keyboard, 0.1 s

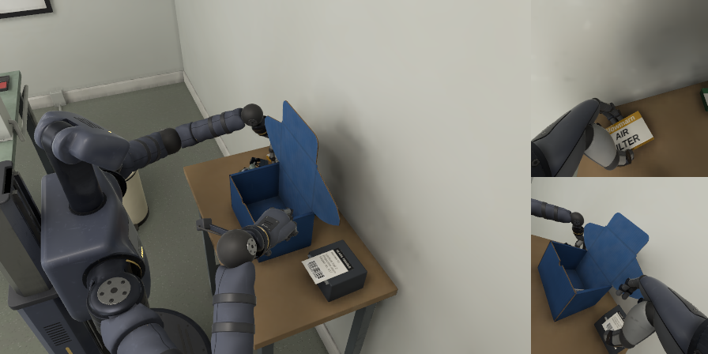R 27 741 631, 20 93 31, 49 -37 79, 65, tips 15 6 125, 24 86 125, 7 87 125, -10 40 66, -21 39 59. L 59 938 1170, 5 98 -18, -78 -7 -63, 51, tips 15 -12 125, 24 -78 126, 6 -79 125, -10 -40 59, -21 -40 54. Base. Camera 1738, 0 66 75, 100 0 0

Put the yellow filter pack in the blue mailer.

L> a1 r16 k2 q1 j1 x15 ring 0 -1 -1
